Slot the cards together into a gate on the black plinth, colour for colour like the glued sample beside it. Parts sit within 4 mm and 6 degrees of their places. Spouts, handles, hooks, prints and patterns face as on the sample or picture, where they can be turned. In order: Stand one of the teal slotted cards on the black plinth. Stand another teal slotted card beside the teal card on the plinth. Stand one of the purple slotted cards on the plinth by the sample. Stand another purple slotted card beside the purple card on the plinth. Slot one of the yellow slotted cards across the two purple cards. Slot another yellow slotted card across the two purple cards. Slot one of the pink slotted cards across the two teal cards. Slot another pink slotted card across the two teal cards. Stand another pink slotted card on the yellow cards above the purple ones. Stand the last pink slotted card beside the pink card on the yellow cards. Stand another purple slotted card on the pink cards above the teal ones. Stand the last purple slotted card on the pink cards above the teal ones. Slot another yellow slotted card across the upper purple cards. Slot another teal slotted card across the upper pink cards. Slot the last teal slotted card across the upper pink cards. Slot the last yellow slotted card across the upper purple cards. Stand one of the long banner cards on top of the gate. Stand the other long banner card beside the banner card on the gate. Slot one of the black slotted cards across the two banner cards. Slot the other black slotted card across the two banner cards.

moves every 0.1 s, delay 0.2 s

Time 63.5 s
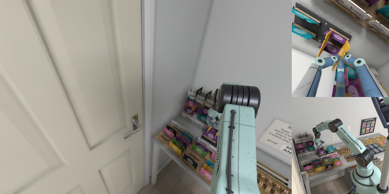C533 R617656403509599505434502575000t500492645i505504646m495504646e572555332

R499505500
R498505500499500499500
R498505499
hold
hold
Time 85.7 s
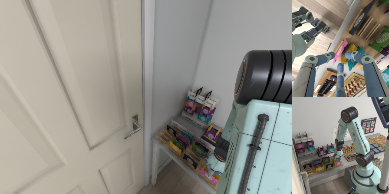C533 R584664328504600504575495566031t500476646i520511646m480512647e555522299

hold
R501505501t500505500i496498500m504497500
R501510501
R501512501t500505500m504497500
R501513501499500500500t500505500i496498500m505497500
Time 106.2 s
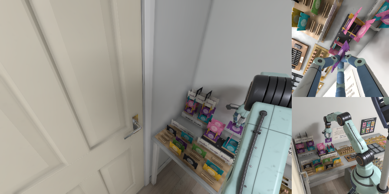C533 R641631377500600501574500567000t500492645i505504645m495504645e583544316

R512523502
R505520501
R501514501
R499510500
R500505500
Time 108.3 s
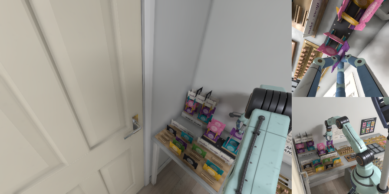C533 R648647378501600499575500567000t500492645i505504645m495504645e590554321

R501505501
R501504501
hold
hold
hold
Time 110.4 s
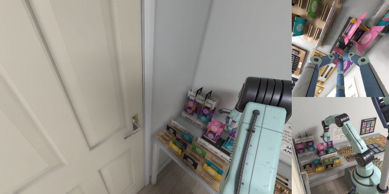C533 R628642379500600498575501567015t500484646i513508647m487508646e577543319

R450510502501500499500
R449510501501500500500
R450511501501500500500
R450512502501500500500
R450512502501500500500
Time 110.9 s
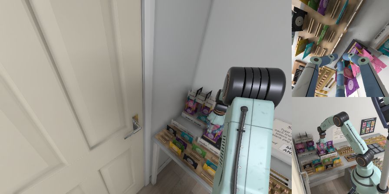C533 R600647380502600500575498567015t500484646i513508647m487508646e562535317

R451513502502500500500
R452515502
R454518501
R464520501
R475520501501499500500
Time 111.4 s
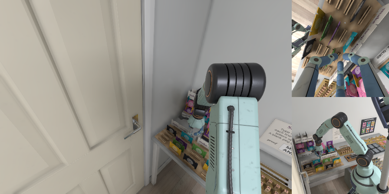C533 R572654381503600503575496566015t500484646i513508647m487508646e549533318

R488517500
R496512500
R500506500
hold
hold
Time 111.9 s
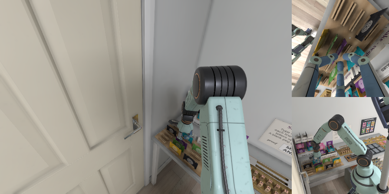C533 R561664381503600503574495567015t500484646i513508647m487508646e545537322

R501504500500501500500
R502510500
R502513501
R501513500499500501500
R500510500
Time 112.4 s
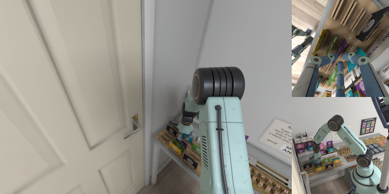C533 R561666381503600504575495566015t500484646i513508647m487508646e545538323

R500507500
hold
hold
R500500500
hold
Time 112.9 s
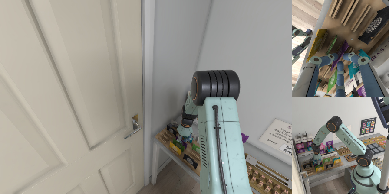C533 R561671381502600503575497566015t500484646i513508647m487508646e546541326

Rt500504500i496497500m504498500
hold
Rt500504500i495497500m504498500
Rt500504500i495497500m504497500
Rt500504500i495497500m504497500
Rt500499500i499499499m504497500
Rt500499500m505497500
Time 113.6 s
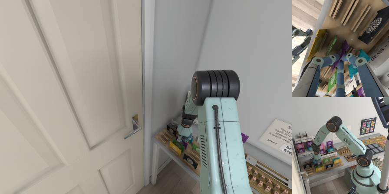C533 R561671381502600503575496566005t500489646i509505647m491506647e546541326

Rt500507497i491495495m507496496
Rt500518491i479488486m518489486
Rt500525484i470483475m527484474
R500499500t500526483i469482472m529483472
R500495500t500525483
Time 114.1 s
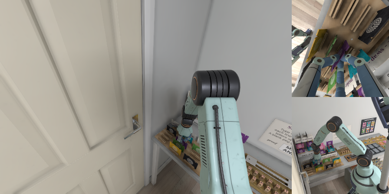C533 R561671381502600503575496566000t500490646i506504646m494504647e546541326

R500488500m528483474
R503477499
R509467498
R522464497
R534466495
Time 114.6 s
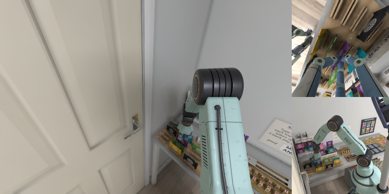C533 R562665381502600503575496566000t500492646i505503646m495503646e546538323

R543471493
R548476492499500501500
R552479492
R553482492499500500500
R553485491499500500500
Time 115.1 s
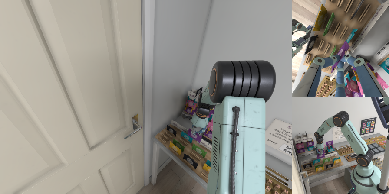C533 R583647378501600503575498566000t500492646i505503646m495503646e555531313

R552487491499500500500
R553488492499500500500
R553489492
R553491492499500500500i471482473
R552493492
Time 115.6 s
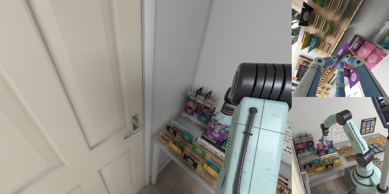C533 R610639373500600501575499567000t500491646i504503646m495503646e565532312

R544498493
R534504494
R520511497
R508516499500499500500
R502513500
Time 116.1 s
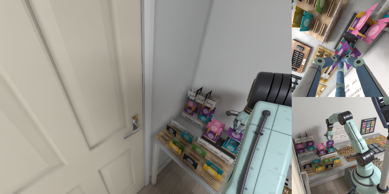C533 R636638369499600500575500566000t500491646i504503646m495503646e580540313

R500508500
hold
hold
hold
R500501500
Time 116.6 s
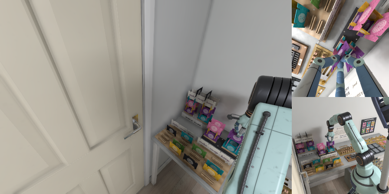C533 R637643369499600500574500567000t500491646i504503646m495503646e581541314

R501503501501500500500
R501505501
R501505500
R501505500
R500505500
R500505500
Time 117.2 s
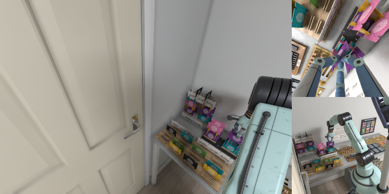C533 R638644369499600501574500567000t500491646i504503646m495503646e582542315

R500504500
R500504500
R500504500
R500504500
R501504500500500501500
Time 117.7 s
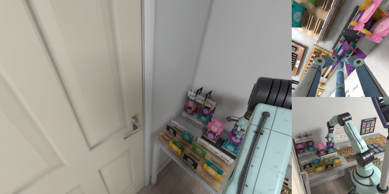C533 R638647369499600501574500567000t500491646i504503646m495503646e583543315

R501504500
R501505500499500501500
R500504500
hold
hold
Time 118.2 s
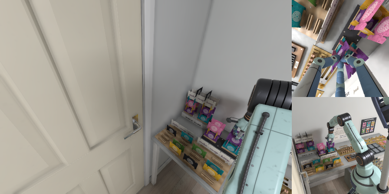C533 R638649369498600501574501567000t500491646i504503646m495503646e584544316

Rt500519488i477486481m522487481
R500500500t500507497i491495495m508495495
R500499500t500499500i501500500m499500500
R500498500t500497500i503501500m498501500
R500497500t500496499i504502499m497502499
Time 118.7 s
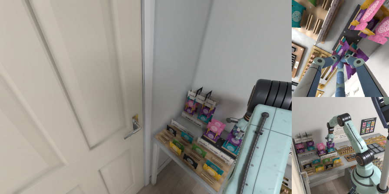C533 R638650369498600500574501567000t500491646i504504646m494504646e584545316

R500494500t500486499i513507500m488507500
R500487500t500485500
R499482499t500492501i510505501m490505501
R494483495
R486488490t500502500m498501500
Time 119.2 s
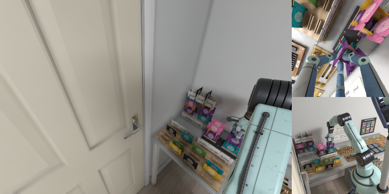C533 R638645369498600500574501567026t500475646i517510646m483510646e583542315

R476497483
R468505476501500499500i501500500
R464510473
R462513472500500499500
R462516472500500499500
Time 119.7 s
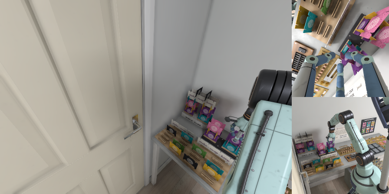C533 R628642361499600501574500567030t500477646i520511647m480511646e575534309

R462517471500500499500
R462517472500500499500
R463518472501500499500
R464519473501501499500
R466518475
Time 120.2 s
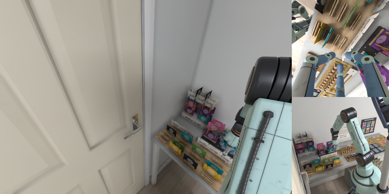C533 R608651346501600502574497567030t500477646i520511647m480511646e563526302

R472517480500500500500
R481517485
R490515492
R497511498
R500507500
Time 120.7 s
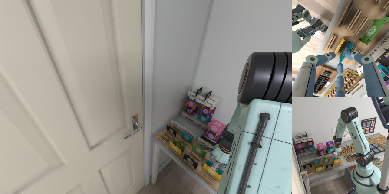C533 R591661334503600504574495567030t500477646i520511647m480511646e558523301

hold
hold
hold
R501504500500500499500t500505500i496498500m504498500
R501509501
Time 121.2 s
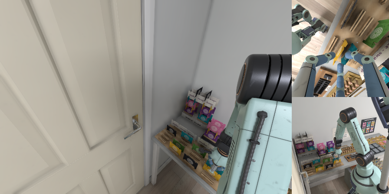C533 R590664334503600504574496567030t500477646i520511647m480511646e559525303

R501513501i496498500m504498500
R500513500t500505500i496498500m504498500
R500510500i496498500m504498500
R500506500t500504500i496497500m504497500
R500504500t500505500i495497500m504497500
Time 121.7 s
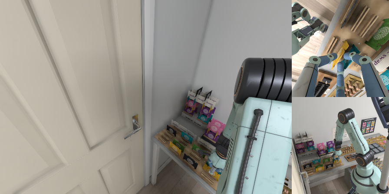C533 R591670334503600503574495567018t500483646i515509647m485509647e561528307

Ri495497500m504497500
Rt500505500i495497500m505498500
R500498500t500505500i495497500m505498500
R500494500t500499500i495497500m505497500
R500489500t500502499i497498498m502498499
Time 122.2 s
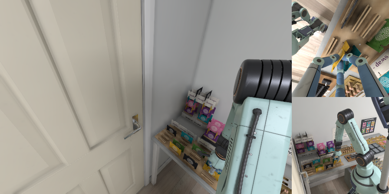C533 R591671334503600504574495567005t500489647i509505647m491506647e562529308

R501478500500497500500t500512493i487492490m512492491
R502466502499493500500t500522487i477486481m523487481
R506461506499486500500t500527482i471483474m529483474
R511460511499478500500t500525483i472483475m528483474
R518465517499474500500i472483474
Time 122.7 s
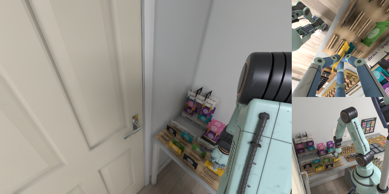C533 R591659334503600503569495572000t500492646i505504646m495504645e558523301

R523471522499473500500
R527477526499472500500
R529483528499472500500
R530486528499473500500
R531486529499473500500
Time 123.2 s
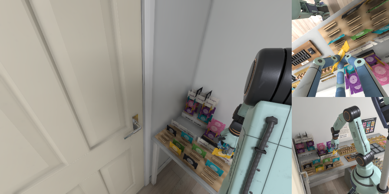C533 R603642345502600503525497597000t500492646i505504645m495504645e557521296

R530486529499473500500
R530486529499473500500
R530487529500473499500
R531487529500473499500
R531487530500473500500
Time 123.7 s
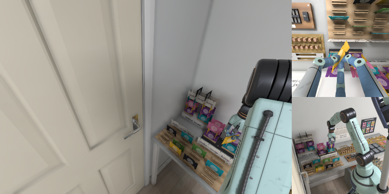C533 R621633363500600501469499595000t500492646i505504645m495504645e569529306

R530488530499474500500
R526492526500481500500
R521497521500489499500
R513505512500495499500
R505512505
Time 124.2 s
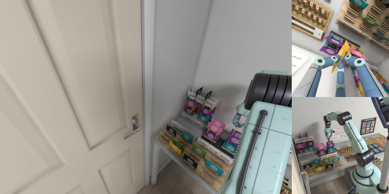C533 R635628376499600499436500577000t500492646i505504645m495504645e578539314

R501511501
R500507500
R500503500
R500501500
hold
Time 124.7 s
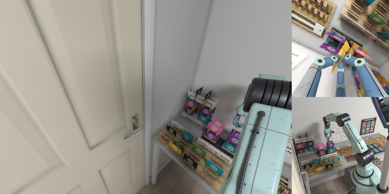C533 R638633378500600499434500575000t500492646i505504645m495504645e581544318

hold
R500501500
R500504500
R499506500500501499500
R499506500
R499505500
R500505500
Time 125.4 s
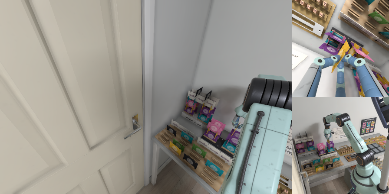C533 R638635378501600499434501575000t500492646i505504645m495504645e581544318

R500505500
R500504500
R500504500
R500504500
R500504501500500499500
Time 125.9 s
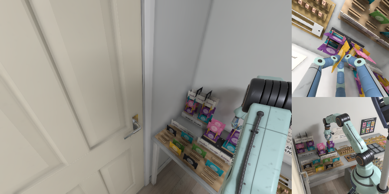C533 R638637378501600499434501575000t500492646i505504645m495504645e581545318

R500505501
R500505500
R500505500499500499500
R500504500
hold
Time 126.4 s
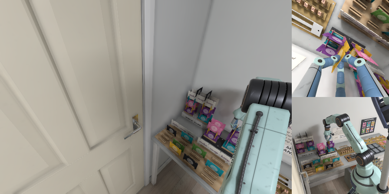C533 R638640378502600499434502575000t500492646i505504645m495504645e582545319

hold
Rt500512493i484490489m515491489
R500500500t500499500i499500500m501500500
R500499500t500498500i502501500m498501500
Rt500497500i503502500m497502500
